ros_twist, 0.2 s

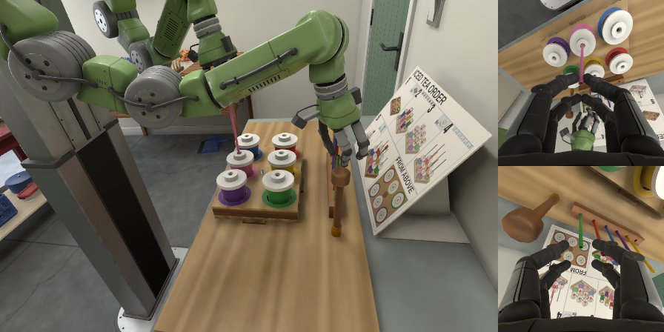R 644 -50 186, 23 11 -97, -44 90 0, 34, tips 18 -25 146, 18 25 147, -18 25 147, -18 -25 147. L 382 32 291, 24 -10 -97, 41 91 0, 3, tips 18 9 147, 18 -10 147, -18 -5 147, -18 8 146. Base. Camera 579 -597 524, -23 80 -55, 97 20 -12

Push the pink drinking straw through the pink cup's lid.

right_twist: {linear: {x: 0.000, y: 0.000, z: 0.000}, angular: {x: 0.00, y: 0.00, z: 0.00}}
right_gripper: {position: 0.034}
right_thumb: {thumb_x: 0.000, thumb_y: 0.000, thumb_z: 0.000}
right_index: {index_x: 0.000, index_y: 0.000, index_z: 0.000}
right_middle: {middle_x: 0.000, middle_y: 0.000, middle_z: 0.000}
right_ring: {ring_x: 0.000, ring_y: 0.000, ring_z: 0.000}
left_twist: {linear: {x: 0.001, y: 0.004, z: -0.085}, angular: {x: 0.00, y: 0.00, z: 0.00}}
left_gripper: {position: 0.000}
left_thumb: {thumb_x: 0.000, thumb_y: 0.000, thumb_z: 0.000}
left_index: {index_x: 0.000, index_y: 0.000, index_z: 0.000}
left_middle: {middle_x: 0.000, middle_y: 0.000, middle_z: 0.000}
left_ring: {ring_x: 0.000, ring_y: 0.000, ring_z: 0.000}
cmd_vel: {linear: {x: 0.000, y: 0.000}, angular: {z: 0.00}}
